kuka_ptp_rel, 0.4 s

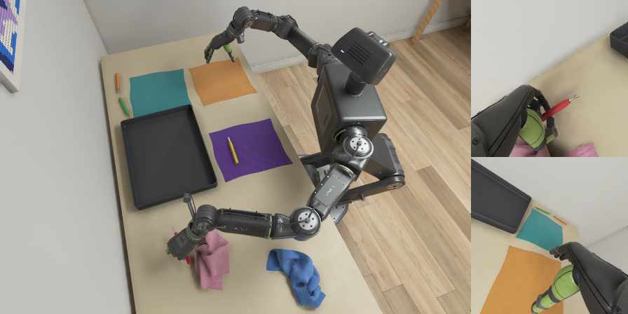R joints 79 65 -50 106 71 -90 34, 501 -337 953, 0 0 -100, 100 0 0, 96, tips 15 -12 123, 21 106 124, 4 106 125, -13 107 122, -28 104 102. L joints 83 52 -79 61 60 -63 43, 645 469 810, 1 -1 -100, -87 -49 0, 3, tips 18 -34 106, 19 -59 107, 7 -45 64, -10 -42 58, -22 -41 52. Torso joints 259. Base. Camera 471 728 1835, -2 -52 -85, -100 3 0

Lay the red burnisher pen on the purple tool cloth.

R: PTP_REL {A1 0.34, A2 -0.22, A3 0.05, A4 -0.23, A5 0.07, A6 -0.36, A7 -0.10}
L: PTP_REL {A1 5.73, A2 0.03, A3 -2.08, A4 8.47, A5 0.52, A6 -6.93, A7 4.73}
L: GRIP(0.4)
SET_torso({t1 -2.4})
